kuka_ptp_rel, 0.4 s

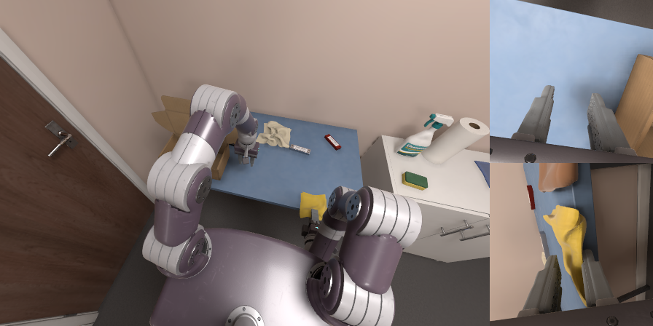R joints 6 53 85 76 -3 -103 -94, 355 -209 823, 93 -5 -35, -35 -3 -93, 27. L joints -9 34 26 86 -1 34 9, 482 127 941, 0 1 -100, 0 100 1, 41. Torso joints 767. Base. Camera 12 17 1631, 55 14 -82, 24 -97 0

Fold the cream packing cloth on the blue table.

R: PTP_REL {A1 0.12, A2 -0.89, A3 -2.32, A4 5.00, A5 -0.04, A6 -0.85, A7 -0.32}
R: GRIP(29.6)
L: PTP_REL {A1 -0.01, A2 -0.06, A3 -0.08, A4 -0.02, A5 0.00, A6 0.18, A7 0.00}
SET_torso({t1 -1.1})
